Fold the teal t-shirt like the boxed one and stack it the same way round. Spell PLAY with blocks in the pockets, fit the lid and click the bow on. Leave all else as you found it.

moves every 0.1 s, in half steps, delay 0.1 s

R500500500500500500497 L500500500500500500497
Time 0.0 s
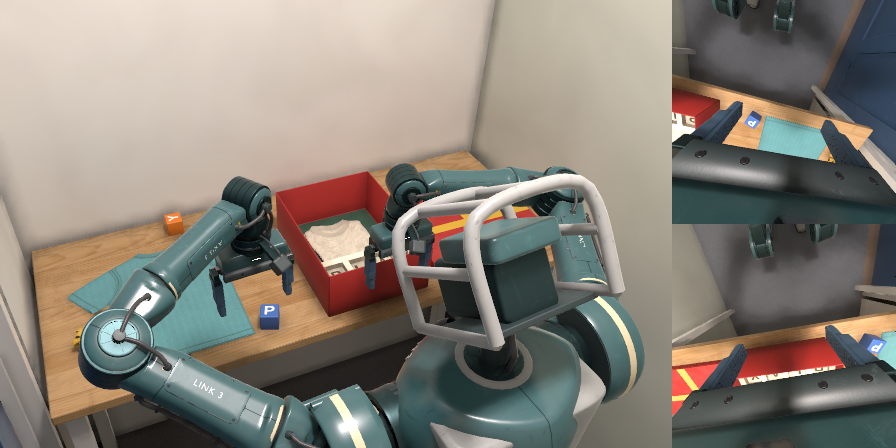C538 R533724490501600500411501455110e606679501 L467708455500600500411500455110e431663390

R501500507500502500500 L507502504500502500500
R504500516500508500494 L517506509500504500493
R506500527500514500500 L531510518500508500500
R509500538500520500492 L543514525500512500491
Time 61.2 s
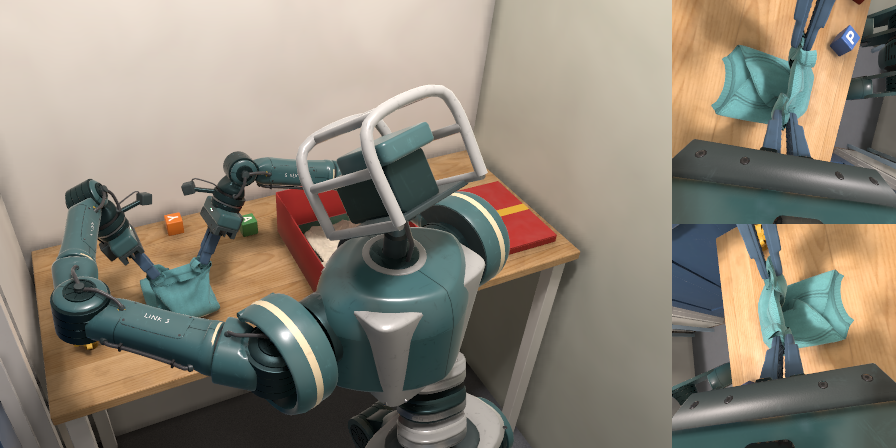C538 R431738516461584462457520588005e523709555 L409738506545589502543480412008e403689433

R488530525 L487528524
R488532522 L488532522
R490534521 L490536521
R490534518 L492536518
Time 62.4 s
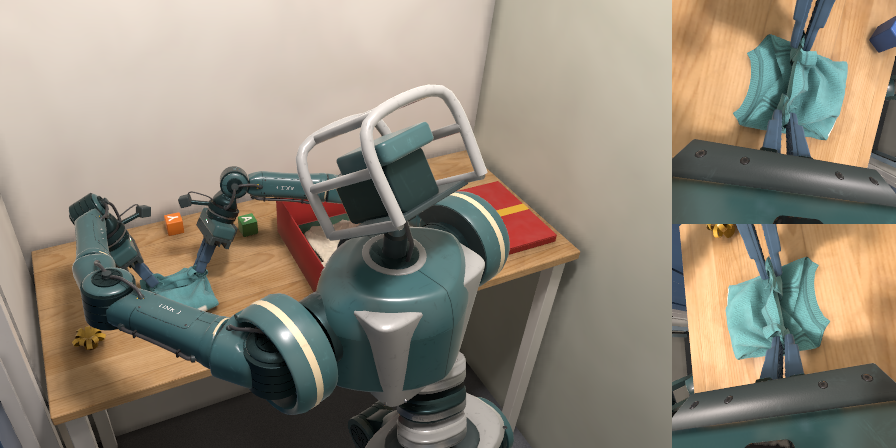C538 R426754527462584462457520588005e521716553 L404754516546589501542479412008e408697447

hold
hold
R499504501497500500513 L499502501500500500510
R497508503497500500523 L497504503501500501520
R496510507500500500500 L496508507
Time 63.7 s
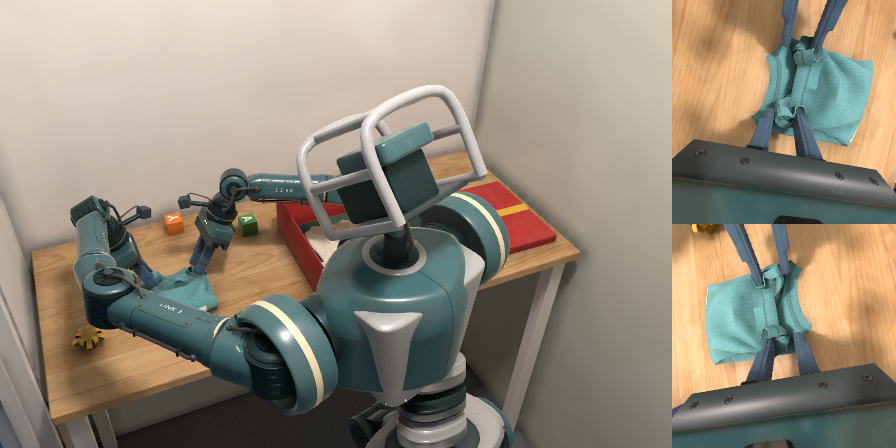C538 R423757533457586471456508589028e521716553 L401756523540591512543493410028e408697447

R481500538527500513500 L480500540525500512500
R482492536525500512500 L481490538525498512500
R484482532521500510500 L485482531521500510500
R490472521514502509500 L488472519514500509500
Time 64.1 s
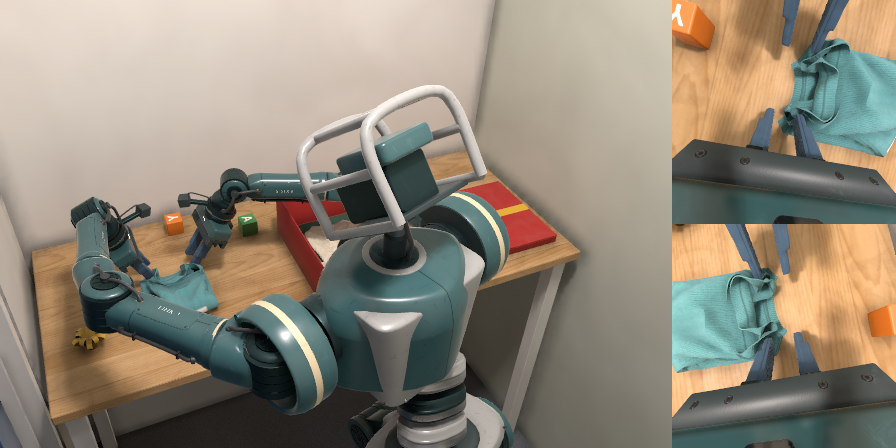C538 R419757541450585487456488589028e521714553 L397756531532590528543513411028e407698446

R495468510507502504500 L495466510508500506500
R500464500504500502500 L500462500
R502462496 L503464494
R503466494 L503468494
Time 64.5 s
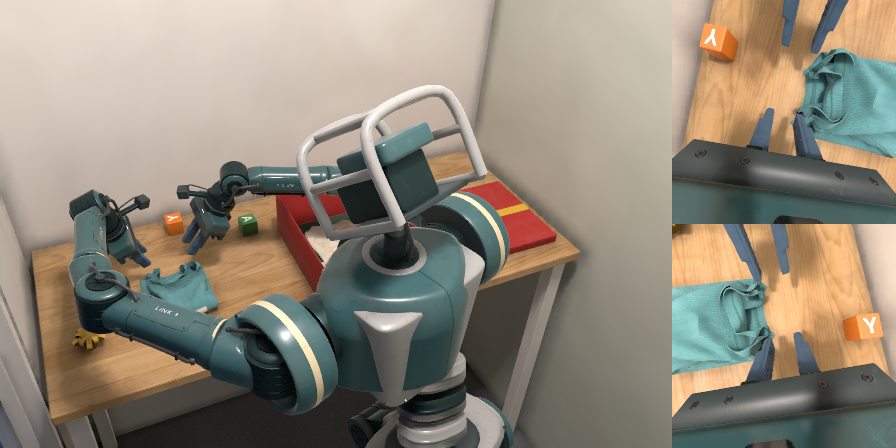C538 R418750543446584493457479588028e522710554 L395749533528589535542521412028e407695444

R503470494 L503470494
R503476494 L502476496
R502480496 L502480496
R501486499 L503486497
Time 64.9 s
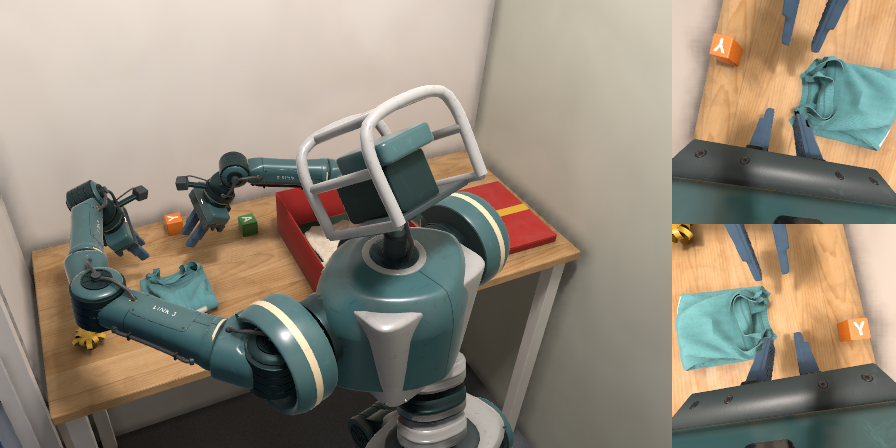C538 R418744542446584494457479588028e522707555 L396743532528589535542521412028e406692442

R501490499 L501490499
hold
L500498500
hold
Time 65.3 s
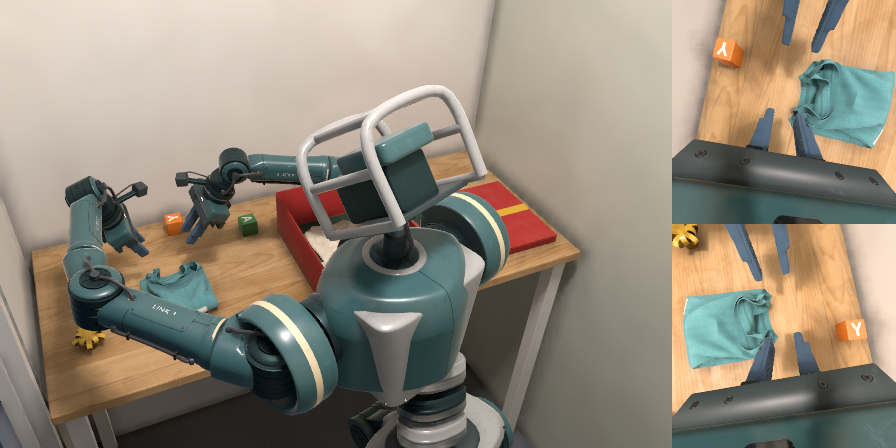C538 R418742542446584494457479588028e522706555 L396741532528589535542521412028e406691442

hold
R510494502497502497500 L504500496499500501500
R520488503496504493500 L509500492494500503496
R532478508495506491500 L516498485490498504500
R544474508492506488500 L520498481487498504496
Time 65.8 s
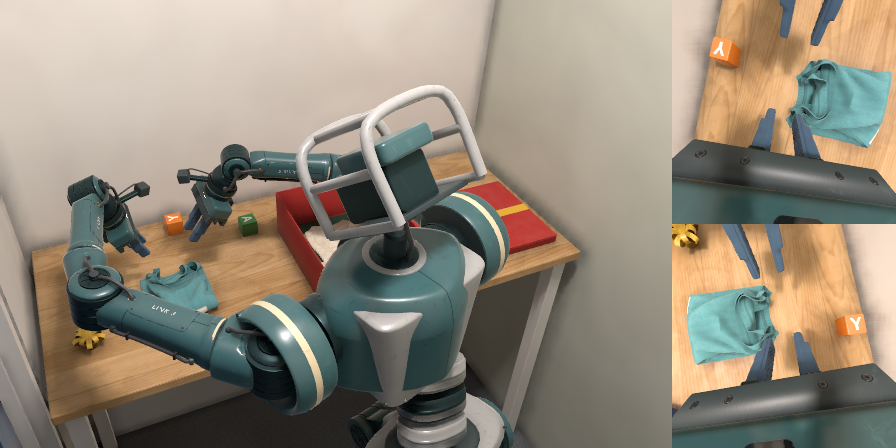C538 R421740542449586493458482589028e522705556 L397741531527591533542519411024e406691441

R556468513491508484500 L525500474483498505500
R565462513488510481500 L531498471479498506497
R570458513488512481500 L533498468477498508500
R572458512486512480500 L536498468479500506500
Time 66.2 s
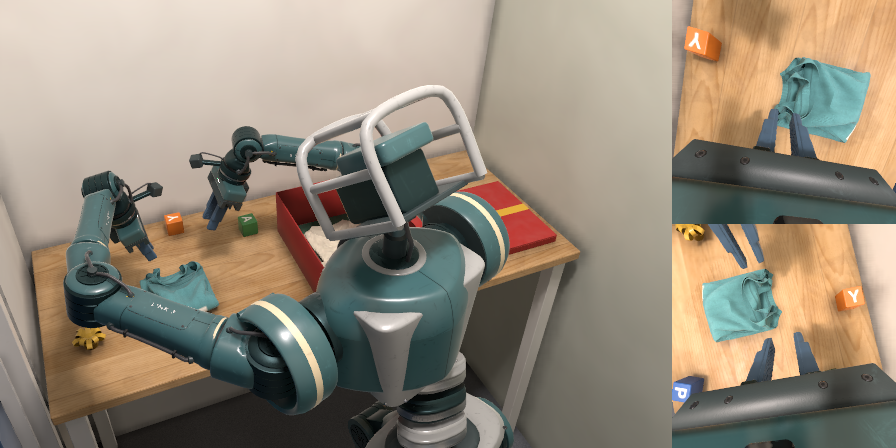C538 R433733545458590490463493593028e528701559 L403740525523595521543510410018e406688440

R572458512488514478500 L536504468480500511500
R570462513491516479500 L536510471483498514496
R572462512493522481500 L536516474485498517500
R573466511496528482500 L536520477488500517500
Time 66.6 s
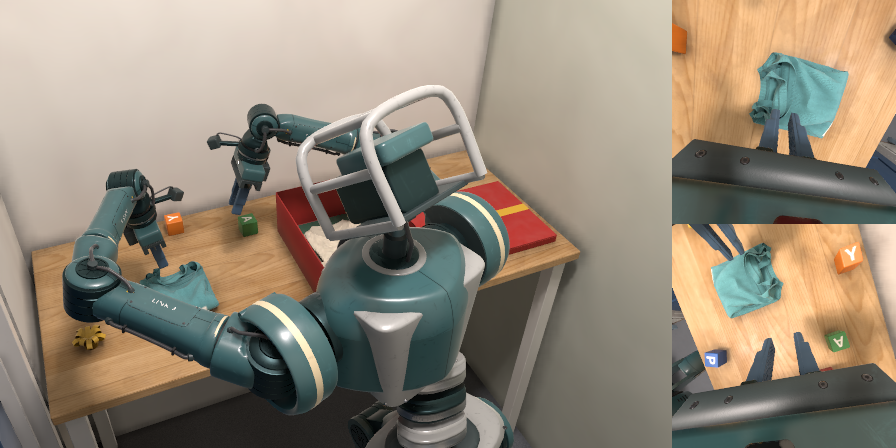C538 R448724547469594487473505596028e535696562 L410742519514599508543501410014e406684439

R575468509498530480500 L534524481490500518500e504482504
R575470509499532482500 L532528484491500517500
R568472508500530483500 L521534491493500513500
R558476506500524486500 L510536496
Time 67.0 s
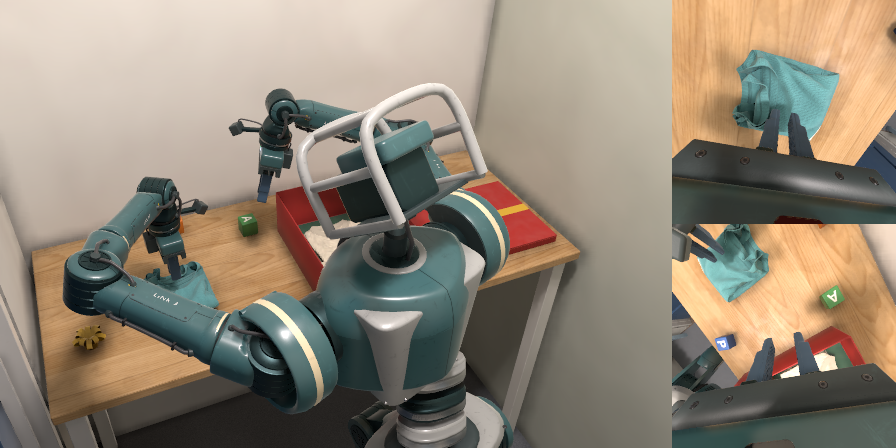C538 R463718549479597491496508600028e543691565 L417747514502600501543501410014e407681440

R548480504499520487500 L503532500499500501500
R541482505499518490500e524474502 L500526500
R531486504499514493500e520472501 L501520501
R521490502500508494500e517480500 L500514503
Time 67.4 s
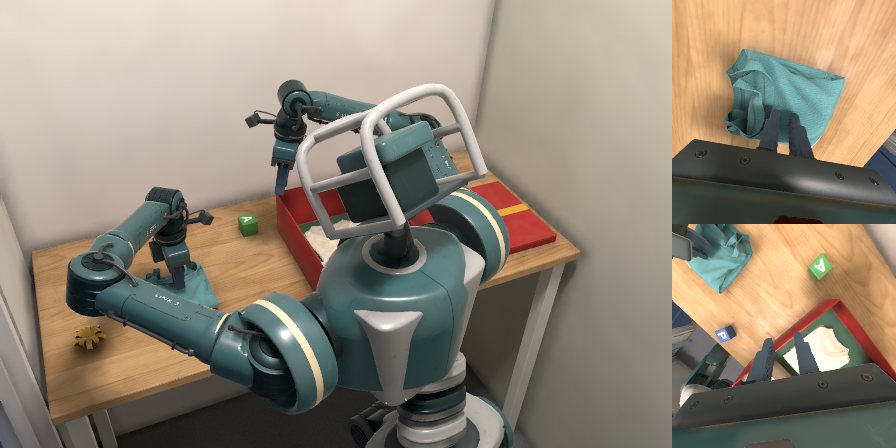C538 R473713550486599494511508599028e549687566 L418753514500600500543500410014e407683441

R511496500499504496500e508490500
L500502500
hold
hold
